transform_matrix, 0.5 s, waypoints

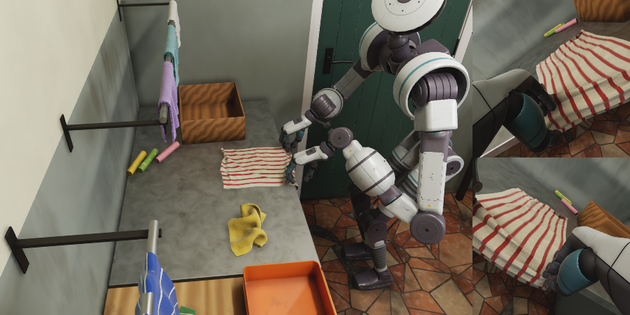R 487 -100 805, 14 0 -99, 99 -1 14, 0, tips 19 48 154, 30 61 154, 7 60 155. L 489 128 816, 13 1 -99, -99 -1 -13, 39, tips 21 -27 153, 30 -88 154, 6 -87 154. Base. Camera 867 1406 1913, -7 -79 -60, -100 9 -1
right matrix: 0.006 0.990 0.143 0.487 1.000 -0.007 0.003 -0.100 0.004 0.143 -0.990 0.805; gripper: 0.000; thumb: 0.019 0.048 0.154; index: 0.030 0.061 0.154; middle: 0.007 0.060 0.155
left matrix: 0.008 -0.991 0.134 0.489 -1.000 -0.006 0.013 0.128 -0.012 -0.134 -0.991 0.816; gripper: 0.039; thumb: 0.021 -0.027 0.153; index: 0.030 -0.088 0.154; middle: 0.006 -0.087 0.154
base: 0.000 0.000 0.000

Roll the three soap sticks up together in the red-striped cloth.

right matrix: 0.005 0.990 0.140 0.488 1.000 -0.006 0.004 -0.100 0.004 0.140 -0.990 0.804; thumb: 0.024 0.075 0.143; index: 0.029 0.045 0.148; middle: 0.007 0.053 0.150
left matrix: 0.008 -0.993 0.116 0.489 -1.000 -0.007 0.010 0.128 -0.009 -0.117 -0.993 0.810; gripper: 0.041; index: 0.030 -0.088 0.155; middle: 0.006 -0.088 0.155
